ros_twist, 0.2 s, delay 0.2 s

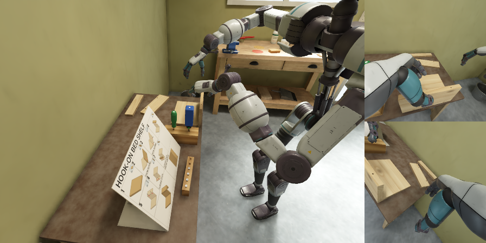R 469 -578 166, 0 0 -100, 100 7 0, 100, tips 21 -2 153, 29 118 155, 6 119 154. L 520 -263 194, -19 -59 -79, -94 33 -1, 70, tips 21 -13 153, 30 -103 155, 6 -104 154. Base. Camera 854 621 727, -19 -76 -62, -97 23 1

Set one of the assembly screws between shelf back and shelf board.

right_twist: {linear: {x: 0.000, y: 0.000, z: 0.000}, angular: {x: 0.00, y: 0.00, z: 0.00}}
right_gripper: {position: 0.100}
right_thumb: {thumb_x: 0.000, thumb_y: 0.000, thumb_z: 0.000}
right_index: {index_x: 0.000, index_y: 0.000, index_z: 0.000}
right_middle: {middle_x: 0.000, middle_y: 0.000, middle_z: 0.000}
left_twist: {linear: {x: 0.001, y: 0.000, z: 0.056}, angular: {x: 0.00, y: 0.00, z: 0.00}}
left_gripper: {position: 0.070}
left_thumb: {thumb_x: 0.000, thumb_y: 0.000, thumb_z: 0.000}
left_index: {index_x: 0.000, index_y: 0.000, index_z: 0.000}
left_middle: {middle_x: 0.000, middle_y: 0.000, middle_z: 0.000}
cmd_vel: {linear: {x: 0.000, y: 0.000}, angular: {z: 0.00}}
